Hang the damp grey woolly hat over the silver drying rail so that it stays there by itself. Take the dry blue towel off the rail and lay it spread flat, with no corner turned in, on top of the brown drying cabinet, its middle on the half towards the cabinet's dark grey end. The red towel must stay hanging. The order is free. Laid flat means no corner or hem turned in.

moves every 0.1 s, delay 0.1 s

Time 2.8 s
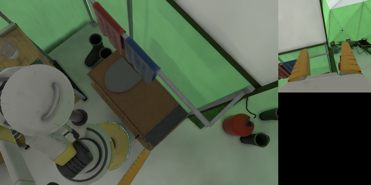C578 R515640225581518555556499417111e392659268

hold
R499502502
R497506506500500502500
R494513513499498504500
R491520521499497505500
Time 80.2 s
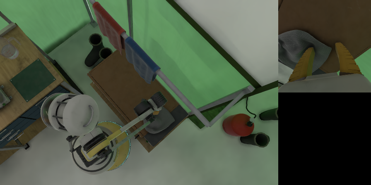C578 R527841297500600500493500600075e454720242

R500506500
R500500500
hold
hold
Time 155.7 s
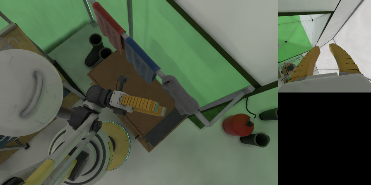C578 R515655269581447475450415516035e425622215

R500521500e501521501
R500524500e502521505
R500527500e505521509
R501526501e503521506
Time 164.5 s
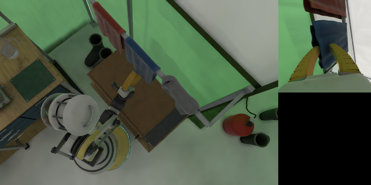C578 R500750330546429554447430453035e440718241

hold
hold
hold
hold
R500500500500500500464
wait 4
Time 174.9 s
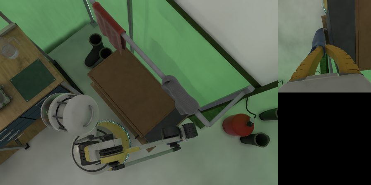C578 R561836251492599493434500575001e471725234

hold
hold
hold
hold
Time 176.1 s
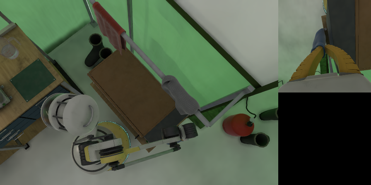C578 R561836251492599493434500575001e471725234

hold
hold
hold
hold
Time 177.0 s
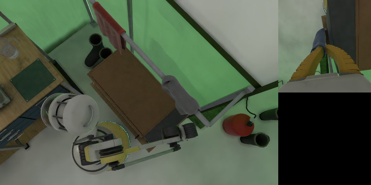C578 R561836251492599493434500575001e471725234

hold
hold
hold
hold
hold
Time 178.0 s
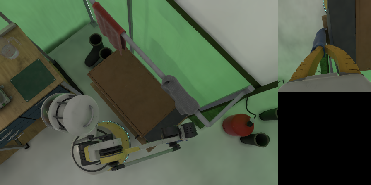C578 R561836251494599491434503575001e470725234

R495500506486500490500
R491500510484500487500
R488499513484499486500
R485499516486499488500
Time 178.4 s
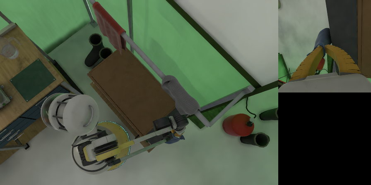C578 R558836254508596472436527572001e465724237

R482500520488500489500
R480500523489500491500
R479500525490500492500
R478500525493500493500
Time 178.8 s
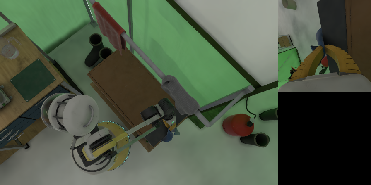C578 R551836262523587456442548565000e460722242

R477501526495500494500
R476500527497500497500
R476500528499500499500
R475500528500500500500
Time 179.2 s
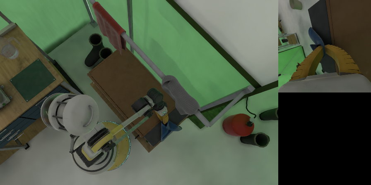C578 R541836273530582451445557562000e457723248

R474500529
R475501529
R476501528
R474500529
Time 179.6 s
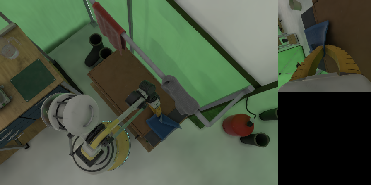C578 R531836285530582451446557561000e454723251

R474500530501500502500
R473500531503500503500
R473500531505500504500
R472500531506500505500
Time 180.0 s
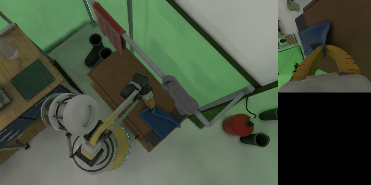C578 R520836297528583452444555563000e452723255

R472501532507500506500
R471501533508500507500
R472501532509500509500
R473500531510499510500
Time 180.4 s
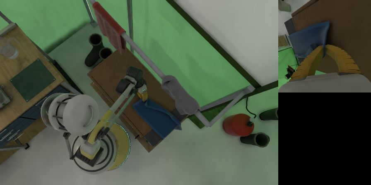C578 R508836311522589461440544567000e449723256

R474500530512499511500
R473500530513499512500
R474501529514499512500
R474501530514500513500
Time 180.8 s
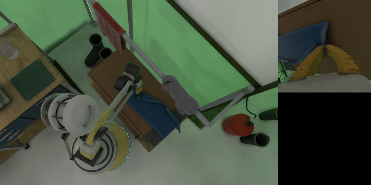C578 R497837323508597475434524571001e447723256

R474500530515500513500
R474500530514501513500
R475500529514501512500
R476501529513501512500
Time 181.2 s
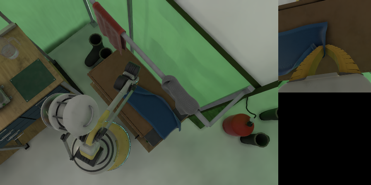C578 R486837335491599494433498574001e446722255

R477501526512501511500
R480502524511501509500
R482503521509501507500
R485504518507501506500
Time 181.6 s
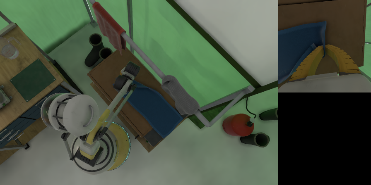C578 R477837346478597510435478573001e447723256

R488504515505500505500
R491503510
R494502506502500502500
hold
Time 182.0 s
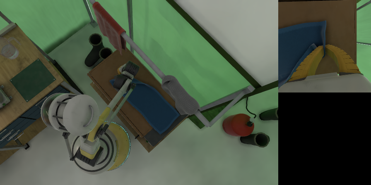C578 R472839351473595515437471571001e447724258

hold
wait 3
R500500501500500500532
hold
R499500502501500500500
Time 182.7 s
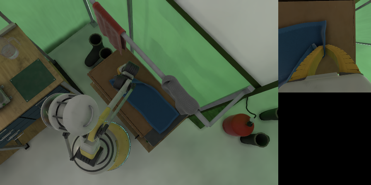C578 R472839352472595516437469571001e448724259

R498499503
R497499504501500501500
R497499505
hold
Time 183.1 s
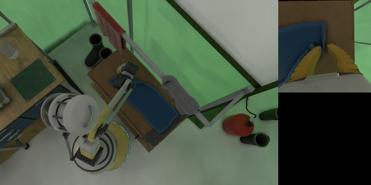C578 R471839353471594517437468571031e447724259

R499500502501500500500
R500500501
hold
hold
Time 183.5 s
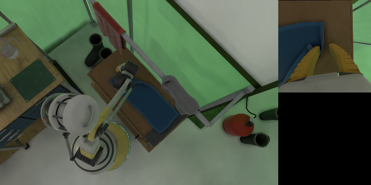C578 R470838354471594518437467571032e447724259

R501500501
R502500502
R505500505
R507500507
R509500509
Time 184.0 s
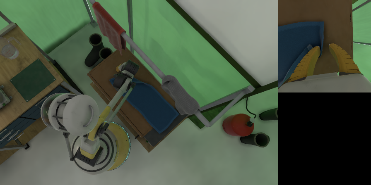C578 R471838355471594518437467571032e448724260

R510500510
R511500511
R511501511
R510500510500500500500
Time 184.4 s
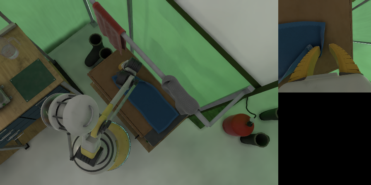C578 R475838359471594518437467571032e450726263

R508500508
R505500506
R503500504500500500500
R502500502
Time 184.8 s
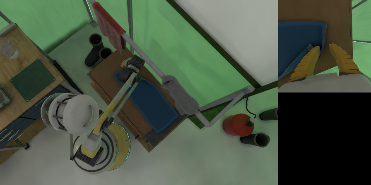C578 R479838362471594517437467571032e452728266

hold
hold
hold
R502502497500500500467
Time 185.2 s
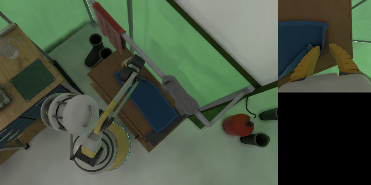C578 R479838363471594517437467571032e453729267

R504503495
R505503494
R504503495
hold
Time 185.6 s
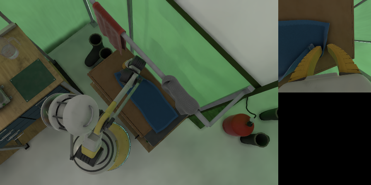C578 R481839361471594517437467571009e453728266

R501501499
hold
hold
R498500499
R496500497
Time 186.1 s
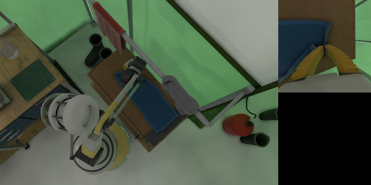C578 R481840360471594517437467571001e453729266

R493499494500500501500
R490499492501500501500
R487499490501500501500
R484499487501500501500
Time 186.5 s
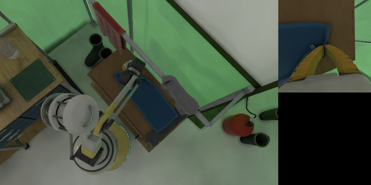C578 R479840358470594518438466571001e452727264

R484499486501500502500
R484499486502500502500
R486499488
R488499491501500501500
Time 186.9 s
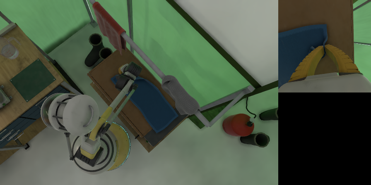C578 R472839353468593520438464570001e449724259

R491499493
R494500495
hold
hold
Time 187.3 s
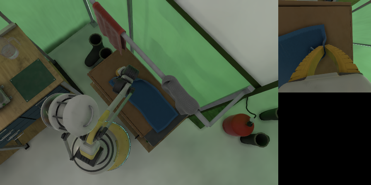C578 R468839350467592521439463570001e447723256

hold
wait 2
R500500500500500500531
hold
hold
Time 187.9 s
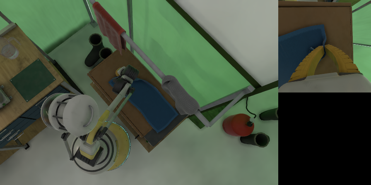C578 R468839350467592521439463570001e447723256

hold
hold
hold
R500498500
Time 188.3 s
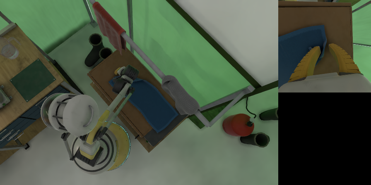C578 R468839350467592521439463570031e447723256

R499497500
R498494500
R497490500
R495486499
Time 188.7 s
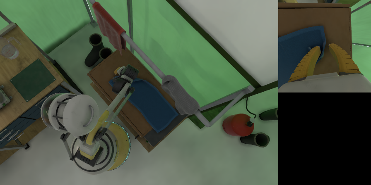C578 R468837350467592521439463570031e446722255

R494483497501500501500
R494483493503500503500
R495483488505500505500
R496485484506500506500
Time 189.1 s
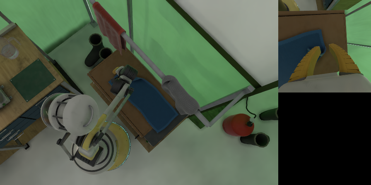C578 R465830348465591523440459569031e444720250

R496488481507500506500
R497491483507500506500
R498494488505500504500
R499497494
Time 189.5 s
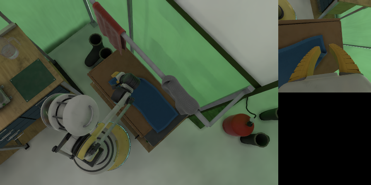C578 R464825341458585532443448564031e441718242

R499499497501500501500
hold
hold
R501501500502498498468
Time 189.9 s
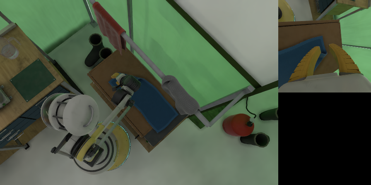C578 R464825339457584533444447564031e440718240

R502502499504496496500
R502505497509494492500
R503507496513492489500
R504507495515491486500
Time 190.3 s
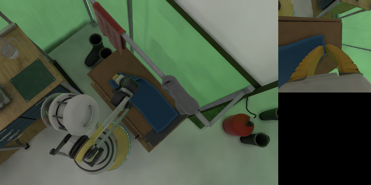C578 R464827339461584538436446555000e439717238

R505507496515490484500
R504508495514489482500
R504508495514489482500
R505508495514489481500
